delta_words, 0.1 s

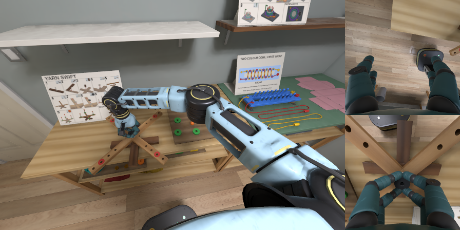R -206 486 335, 0 100 1, -98 0 -18, 0, tips 20 -8 127, 19 8 128, -19 6 127, -19 -8 128. L -610 309 105, 0 100 0, 94 0 33, 112, tips 19 66 131, 19 -66 131, -19 -66 131, -19 66 131. Base. Head -19 46. Camera 592, 0 73 69, 100 0 0

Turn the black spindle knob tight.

R down 1 tipnear 1t499512494i500475485m500478486r500525484 L right 0 tipaway 0 B500500500 E500500
